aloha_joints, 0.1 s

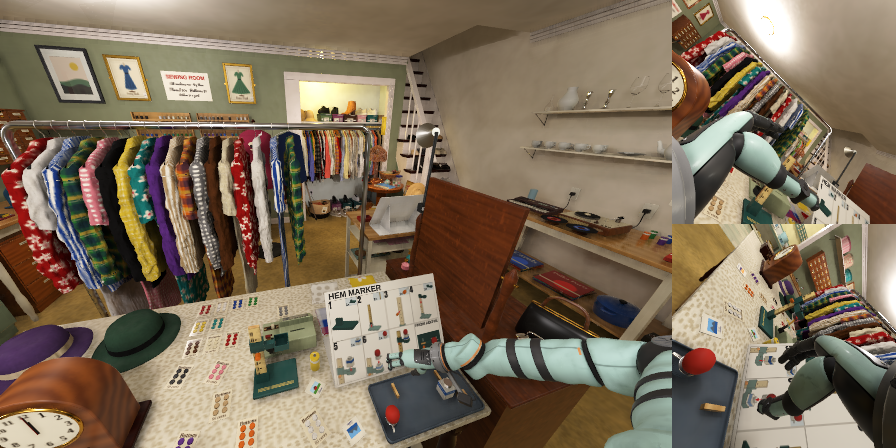R joints 5 85 -45 104 -17 11 54, 369 -388 155, 37 1 -93, 57 79 23, 52, tips 13 7 105, 20 72 105, 5 72 106. L joints -11 42 -26 104 -1 43 92, 347 180 266, 21 -96 17, -92 -25 -30, 81, tips 13 10 103, 18 -89 104, 3 -89 105. Torso joints 372. Base. Camera 86 -41 778, 82 -40 -41, -43 -90 1
[-0.194, 0.734, -0.460, 1.823, -0.019, 0.752, 1.610, 1.00, 0.013, 0.010, 0.103, 0.018, -0.089, 0.104, 0.003, -0.089, 0.105, 0.085, 1.482, -0.793, 1.821, -0.294, 0.196, 0.941, 0.65, 0.013, 0.007, 0.105, 0.020, 0.072, 0.105, 0.005, 0.072, 0.106, 0.372, 0.000, 0.000, 0.000]

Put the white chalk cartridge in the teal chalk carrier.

[-0.194, 0.733, -0.460, 1.821, -0.020, 0.753, 1.609, 1.00, 0.013, 0.010, 0.103, 0.018, -0.089, 0.104, 0.003, -0.089, 0.105, -0.151, 1.427, -0.558, 1.726, -0.435, 0.374, 0.739, 0.65, 0.013, 0.007, 0.105, 0.020, 0.071, 0.105, 0.005, 0.072, 0.106, 0.372, 0.000, 0.000, 0.000]
